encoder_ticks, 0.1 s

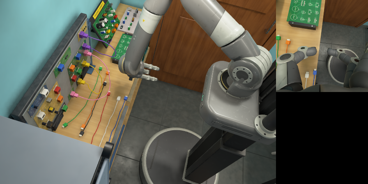R joints 22 61 23 115 104 -64 88, 500 -166 938, 1 -58 -81, -99 -11 7, 28, tips 0 -27 158, 30 125 157, 0 25 160, -30 125 157. Torso joints 984. Base. Camera 342 651 1946, 8 -56 -83, -95 -31 11
2300,2741,2310,3358,3228,1318,3054,28,0,-27,158,30,125,157,0,25,160,-30,125,157,984,0,0,2048

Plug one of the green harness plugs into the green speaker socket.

2435,2751,2342,3333,3242,1470,2914,28,0,-27,158,30,124,157,0,25,160,-30,125,156,985,0,0,2048
